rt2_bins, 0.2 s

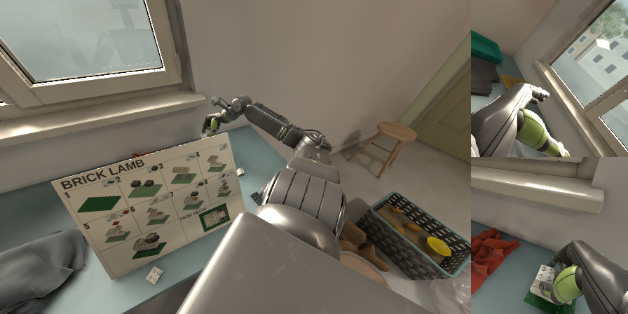R 478 -500 855, 23 50 -83, 90 -43 -1, 13, tips 15 29 124, 15 68 125, 7 45 63, -10 42 57, -22 41 51. L 510 202 1087, 62 -77 -12, -78 -62 -2, 96, tips 15 12 123, 21 -106 124, 4 -106 125, -13 -107 122, -28 -104 102. Head -59 44. Camera 63 -72 1281, 37 -61 -70, -86 -52 0

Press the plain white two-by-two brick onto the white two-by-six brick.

0 117 101 118 127 127 119 255 128 128 128 128 128 128 128 128 128 128 128 128 128 128 128 128 128 128 128 128 128 0 128 128 128 128 128 128 128 128 128 128 128 128 128 128 128 128 128
